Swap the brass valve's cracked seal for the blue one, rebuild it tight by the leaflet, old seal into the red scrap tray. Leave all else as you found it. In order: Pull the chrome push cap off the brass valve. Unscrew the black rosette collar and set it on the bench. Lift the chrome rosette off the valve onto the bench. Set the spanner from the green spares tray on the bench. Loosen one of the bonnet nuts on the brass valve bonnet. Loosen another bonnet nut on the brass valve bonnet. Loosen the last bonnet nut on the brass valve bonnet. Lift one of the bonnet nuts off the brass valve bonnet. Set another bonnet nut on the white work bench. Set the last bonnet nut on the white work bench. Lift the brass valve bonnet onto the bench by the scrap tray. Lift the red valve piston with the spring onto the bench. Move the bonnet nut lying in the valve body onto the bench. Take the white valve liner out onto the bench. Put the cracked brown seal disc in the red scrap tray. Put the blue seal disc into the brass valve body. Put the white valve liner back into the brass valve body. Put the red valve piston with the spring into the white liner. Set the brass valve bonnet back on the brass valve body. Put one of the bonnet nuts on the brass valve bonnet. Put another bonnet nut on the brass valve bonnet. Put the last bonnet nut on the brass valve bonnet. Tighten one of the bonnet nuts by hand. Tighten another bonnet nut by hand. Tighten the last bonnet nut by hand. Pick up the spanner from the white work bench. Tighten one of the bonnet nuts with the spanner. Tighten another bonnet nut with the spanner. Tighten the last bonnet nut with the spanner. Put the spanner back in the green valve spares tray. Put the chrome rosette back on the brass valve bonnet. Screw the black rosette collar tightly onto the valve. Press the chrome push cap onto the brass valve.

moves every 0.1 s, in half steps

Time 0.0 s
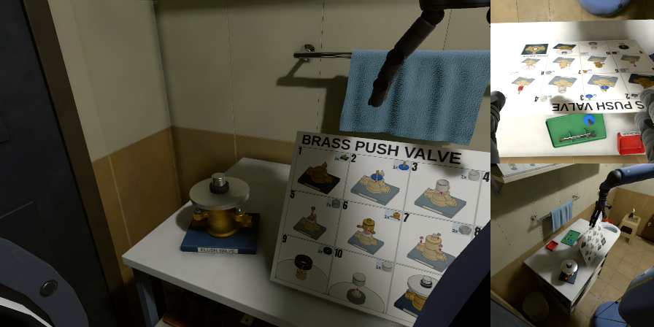C525 R569527360501600500415500553152t500408677i515590678m485590678e591426252

R497498499
R496494500
R496488500e503494501
R497480499e504486500
R497472499e504478500
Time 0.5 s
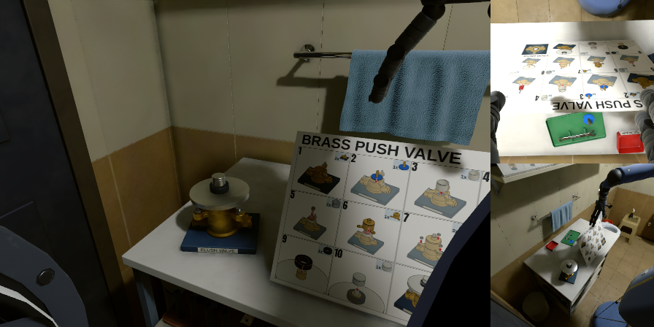C525 R569525360500600500415500553152t500408677i515590678m485590678e591424252

R496466500e504472500
R496458500e503466501
R497452499e502462499
R497448499e502460499
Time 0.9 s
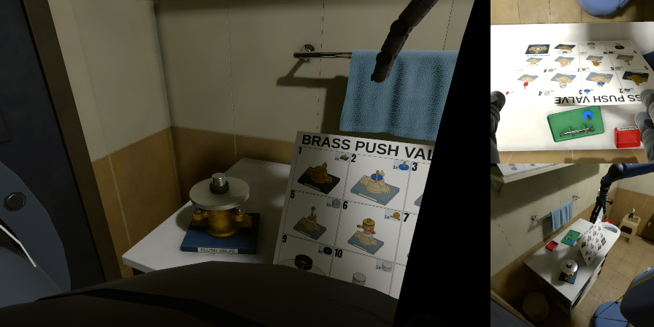C525 R569517360500600500415500553152t500408677i515590678m485590678e590416251

R496450500e503460501
R496454500e503460501
R497456499e503462501
R497456499e504464500
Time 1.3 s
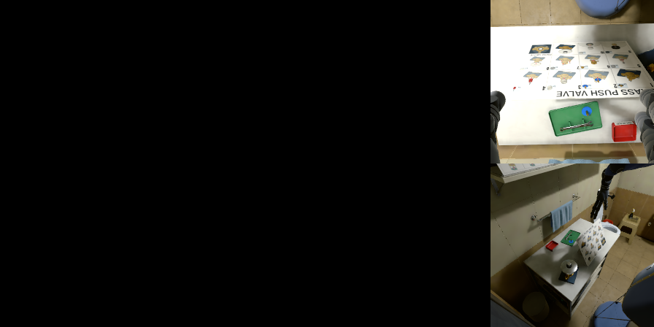C525 R569507360500600500415500553152t500408677i515590678m485590678e590406251

R497456499e504464500
R496458500e504464500
R496460500e504464500
R496458500e503464501
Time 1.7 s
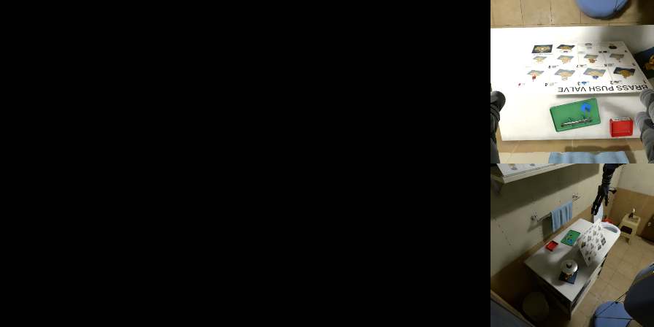C525 R568498360500600500415500553152t500408677i515590678m485590678e590397251

R497456499e504464500
R497458499e504464500
R497456499e504462500
R495456498e504462500
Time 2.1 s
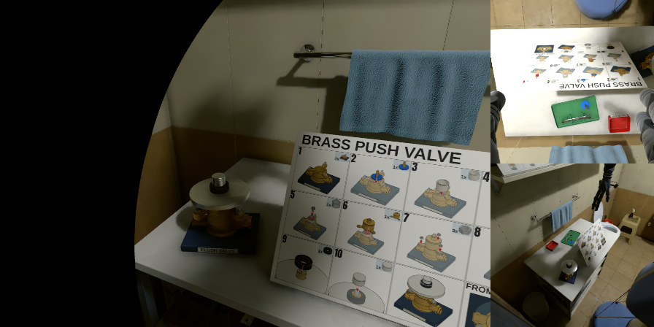C525 R569489360500600500415500553152t500408677i515590678m485590678e590388251

R495454498e504462500
R496458500e504462500
R496456500e503462501
R497458499e504464500
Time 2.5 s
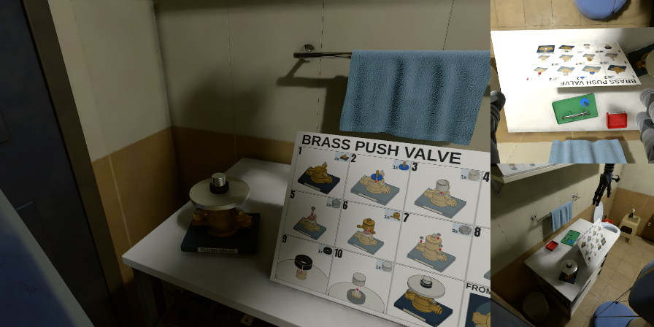C525 R568480360500600500415500553152t500408677i515590678m485590678e590379251

R497456499e504464500
R496456500e504462500
R496454500e503460501
R496456500e504462500
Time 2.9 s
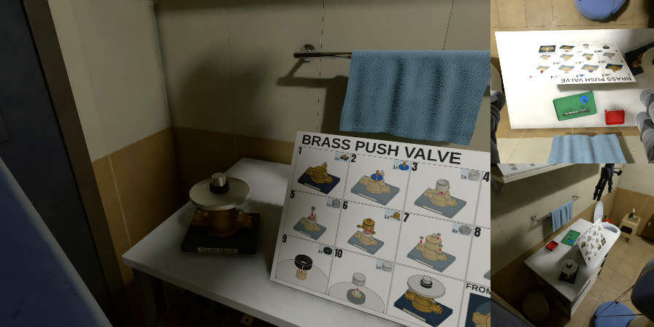C525 R569471360500600500415500553152t500408677i515590678m485590678e590370251

R496456500e504464500
R495456498e504464500
R497456497e504462500
R497456499e504460500
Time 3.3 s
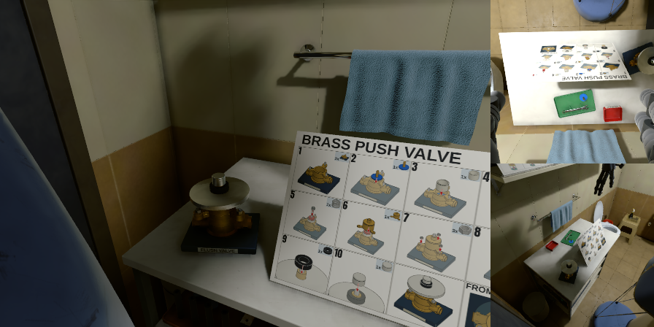C525 R569462360500600500415500553152t500408677i515590678m485590678e590361251

R496456500e504462500
R496460500e505464502
R496466500e507466501
R496474500e507476501
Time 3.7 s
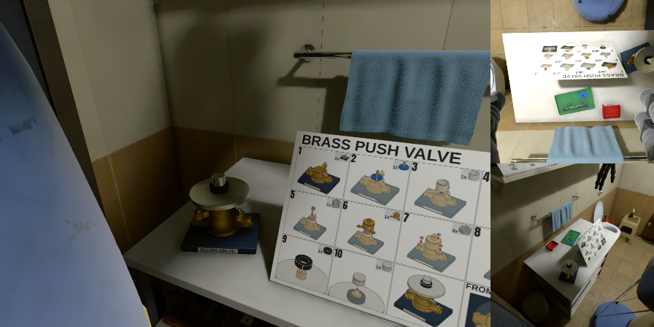C525 R569453360500600500415500553152t500408677i515590678m485590678e591352252

R496484500e504488500
R497492497e504498498
hold
hold
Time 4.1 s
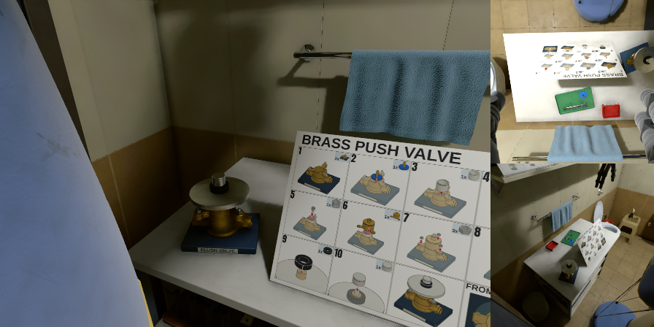C525 R569452360500600500415500553152t500408677i515590678m485590678e591350252

hold
B500501505
B500505519
R494496502 B500509536
